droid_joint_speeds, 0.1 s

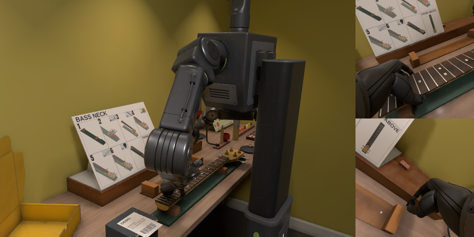R joints -19 41 -12 120 11 -57 38, 384 -277 62, 1 0 -100, 100 -5 1, 5, tips 13 28 104, 14 52 105, 6 37 53, -8 34 48, -18 34 44. L joints -27 52 -52 121 -41 -36 109, 198 127 5, 2 -44 -90, -100 -5 1, 34, tips 12 -8 105, 13 -71 105, 5 -38 53, -8 -36 47, -18 -35 43. Torso joints 903. Base. Camera -350 892 525, 56 -79 -24, -81 -59 3

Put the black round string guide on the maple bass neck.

[-1.13, 0.23, 0.61, 0.18, -0.04, 0.70, 0.08, 1.00, 0.000, 0.000, 0.000, 0.000, 0.000, 0.000, 0.000, 0.000, 0.000, 0.000, 0.000, 0.000, 0.000, 0.000, 0.000, 0.00, 0.00, 0.00, 0.00, 0.00, 0.00, 0.00, 0.77, 0.000, 0.000, 0.000, 0.000, 0.000, 0.000, 0.000, 0.000, 0.000, 0.000, 0.000, 0.000, 0.000, 0.000, 0.000, 0.000, 0.000, 0.000, 0.00]
